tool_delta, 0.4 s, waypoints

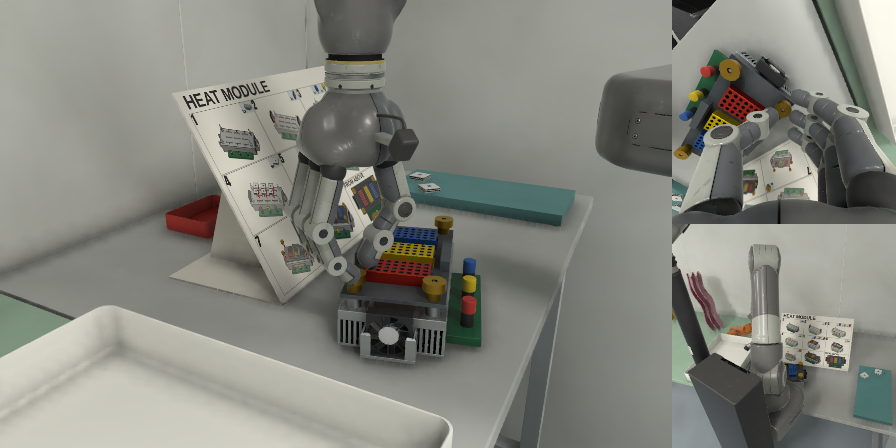R 18 248 571, 0 100 0, -91 0 -41, 14, tips 0 -20 176, 30 17 178, 0 17 178, -30 17 178. Base. Camera 361, 0 35 94, 100 0 0

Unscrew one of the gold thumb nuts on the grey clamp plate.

R500500500500500602499t500500500i500500500m500500500r500500500 B500500500
